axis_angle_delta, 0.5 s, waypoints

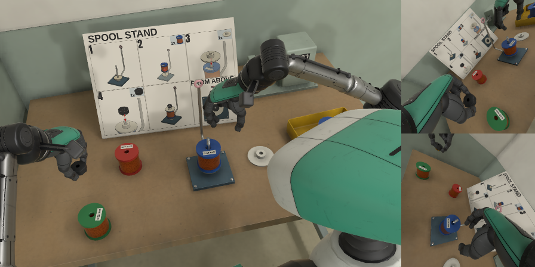R 533 26 167, -2 -4 -100, 76 65 -4, 44, tips 15 17 125, 24 76 125, 6 77 125, -10 40 66, -22 39 59. L 535 374 187, 0 -1 -100, -82 57 -1, 14, tips 15 -27 124, 15 -67 125, 6 -45 62, -10 -43 56, -22 -42 51. Base. Camera -39 310 795, 65 -25 -72, -40 -91 -5

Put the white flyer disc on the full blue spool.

right position: -0.9 -7.1 -1.3; rotation: 0.88 -0.48 -0.02 1.9; gripper: 3.3; thumb: 0.1 0.8 -0.1; index: 0.0 -0.6 -0.1; middle: 0.0 -0.7 -0.1; ring: 0.0 0.0 0.0; little: 0.0 0.0 -0.1
left position: 0.0 0.0 0.1; rotation: 0.77 -0.64 0.05 0.1; gripper: 0.0; thumb: 0.2 -1.3 -0.3; index: 0.1 1.3 -0.3; middle: 0.0 0.0 0.0; ring: 0.0 0.1 0.0; little: 0.1 0.0 0.0
base: 0.0 0.0 0.0
